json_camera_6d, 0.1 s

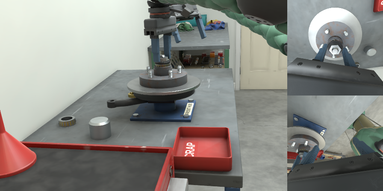R 171 -213 1212, 30 95 -10, 84 -21 50, 110. L 59 -124 1057, 7 96 29, -61 27 -74, 49. Camera 373, -7 -96 -29
{"right": {"position": [0.171, -0.213, 1.212], "rotation": [-0.456, 0.232, 0.859, 0.839, -0.211, 0.502], "gripper": 0.110}, "left": {"position": [0.059, -0.124, 1.057], "rotation": [0.786, 0.127, -0.605, -0.614, 0.267, -0.743], "gripper": 0.049}}

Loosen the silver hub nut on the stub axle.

{"right": {"position": [0.171, -0.213, 1.212], "rotation": [-0.456, 0.232, 0.859, 0.839, -0.211, 0.502], "gripper": 0.110}, "left": {"position": [0.058, -0.124, 1.057], "rotation": [0.754, 0.140, -0.642, -0.654, 0.260, -0.711], "gripper": 0.011}}
